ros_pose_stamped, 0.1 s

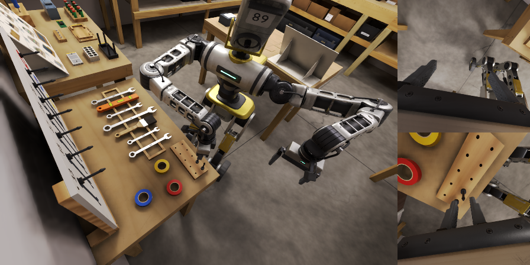R 367 80 93, 0 0 -100, -87 -50 0, 26. L 286 392 212, 0 0 -100, 0 -100 0, 110. Base. Camera 752 215 760, -56 -25 -79, -57 81 16
right_pose: {position: {x: 0.3672, y: 0.0802, z: 0.0934}, orientation: {x: 0.865, y: -0.502, z: -0.001, w: 0.000}}
right_gripper: {position: 0.0258}
left_pose: {position: {x: 0.2856, y: 0.3916, z: 0.2116}, orientation: {x: 1.000, y: 0.000, z: 0.000, w: 0.001}}
left_gripper: {position: 0.1100}
base: {forward: 0.0000, left: 0.0000, turn_left: 0.000}

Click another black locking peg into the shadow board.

right_pose: {position: {x: 0.3677, y: 0.0801, z: 0.0652}, orientation: {x: 0.865, y: -0.502, z: 0.000, w: 0.000}}
left_pose: {position: {x: 0.2857, y: 0.3915, z: 0.2116}, orientation: {x: 1.000, y: 0.001, z: 0.000, w: 0.001}}
